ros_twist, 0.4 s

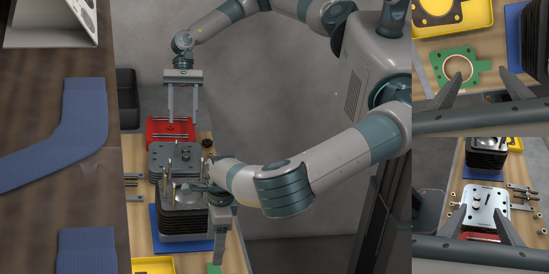R 513 -333 162, 7 71 -70, 100 -10 0, 62. L 493 189 113, 1 1 -100, -1 -100 -1, 85. Base. Camera 796 1455 1394, -16 -80 -58, -99 15 6

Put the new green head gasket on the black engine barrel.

right_twist: {linear: {x: 0.000, y: 0.000, z: 0.000}, angular: {x: 0.00, y: 0.00, z: 0.00}}
right_gripper: {position: 0.062}
left_twist: {linear: {x: -0.003, y: 0.000, z: -0.034}, angular: {x: 0.00, y: 0.00, z: 0.01}}
left_gripper: {position: 0.085}
cmd_vel: {linear: {x: 0.000, y: 0.000}, angular: {z: 0.000}}
